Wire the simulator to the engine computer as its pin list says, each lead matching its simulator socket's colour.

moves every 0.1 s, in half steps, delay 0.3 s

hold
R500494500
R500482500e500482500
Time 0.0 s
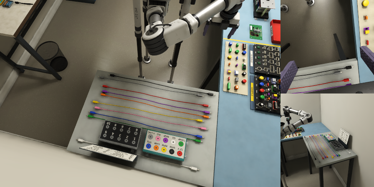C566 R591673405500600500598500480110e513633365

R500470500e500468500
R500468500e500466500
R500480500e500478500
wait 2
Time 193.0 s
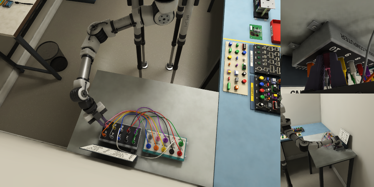C566 R447724302541578453574501567011e437675417

hold
hold
hold
R500496500500500500510
R500496500500500500508
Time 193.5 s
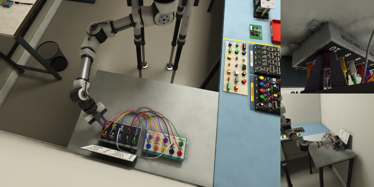C566 R447724302541579455574500567011e437674417

hold
hold
hold
R497498504
R495490507
R490472512
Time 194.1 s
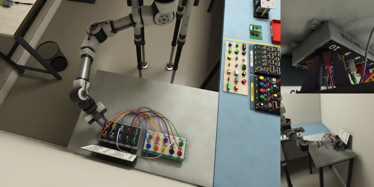C566 R447723302541579455574500567019e437673417

R484458517
R479440524
R477428530500500500505
R483426542
R490432556499500498513
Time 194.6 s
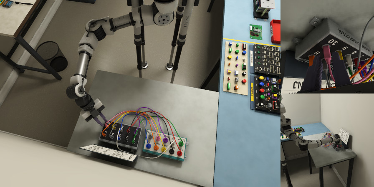C566 R444716305541579455574500567019e436671419

R502446575e497488573
R512460590500500500515
R519470600
R523472603502500499509
R524474605
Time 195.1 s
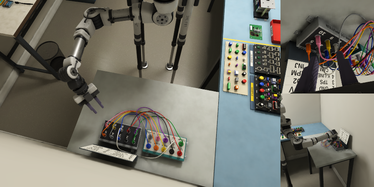C566 R443699323540579454575501567041e435663437

R524476605499498498507
R524476600499498498500e530506590
R521478590e532522580
R515486560e522538543
Re508546507
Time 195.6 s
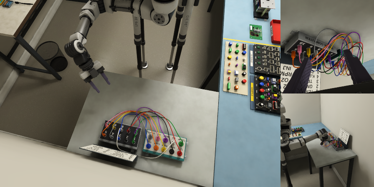C566 R448692348540579454574501567057e438661459

R501500502e501544488
R502500504502500499503e502540490
R504496516e506528504
R505494522e510524511
R504496516
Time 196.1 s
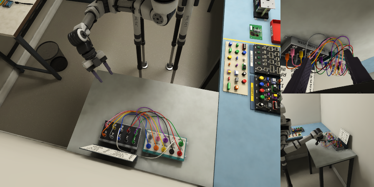C566 R451690358541579455574500567057e443670468

hold
hold
hold
hold
hold
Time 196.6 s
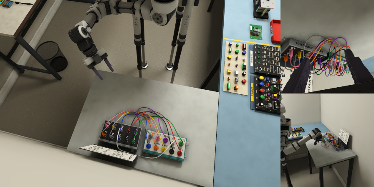C566 R452689361541579455574500567060e445675470

hold
hold
hold
hold
hold
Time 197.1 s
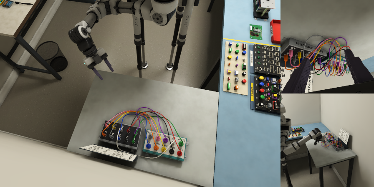C566 R452689361541579455574500567060e445675469

hold
hold
hold
hold
hold
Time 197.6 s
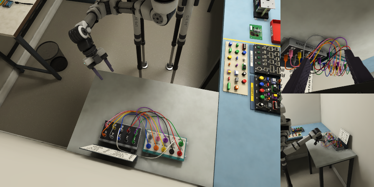C566 R452689361541579455574500567060e445675469

done
